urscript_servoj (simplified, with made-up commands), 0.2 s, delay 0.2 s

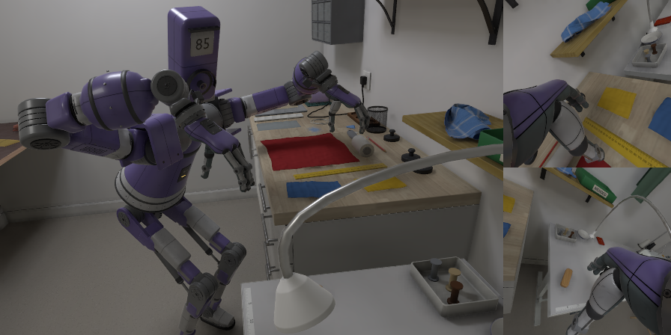R joints 42 118 21 119 105 -67 39, 456 -302 1044, 0 0 -100, 100 0 0, 96, tips 15 -12 123, 21 106 124, 4 106 125, -13 107 122. L joints 136 47 -68 104 69 -97 56, 581 185 1015, 3 1 -100, -100 -9 -3, 76, tips 15 -1 124, 21 -92 125, 4 -93 125, -12 -93 122. Torso joints 261. Base. Camera 872 -857 1368, -49 78 -40, 86 50 -8
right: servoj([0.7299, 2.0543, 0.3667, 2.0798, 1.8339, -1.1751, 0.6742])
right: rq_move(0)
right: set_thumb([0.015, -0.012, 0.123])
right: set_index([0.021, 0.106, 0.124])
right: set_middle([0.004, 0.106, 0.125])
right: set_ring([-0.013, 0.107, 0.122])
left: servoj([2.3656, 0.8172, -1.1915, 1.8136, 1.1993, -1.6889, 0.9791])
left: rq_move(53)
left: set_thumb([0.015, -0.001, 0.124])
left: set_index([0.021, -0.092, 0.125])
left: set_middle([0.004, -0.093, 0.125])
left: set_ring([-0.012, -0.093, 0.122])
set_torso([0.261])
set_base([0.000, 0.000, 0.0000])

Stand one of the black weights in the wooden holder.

right: servoj([0.7288, 2.0552, 0.3668, 2.0799, 1.8334, -1.1745, 0.6747])
left: servoj([2.3275, 0.9861, -1.2277, 1.7743, 1.1101, -1.5873, 0.9122])
left: rq_move(145)
left: set_thumb([0.015, -0.020, 0.124])
left: set_index([0.021, -0.074, 0.126])
left: set_middle([0.004, -0.073, 0.125])
left: set_ring([-0.012, -0.074, 0.122])
set_base([0.000, 0.000, -0.0001])
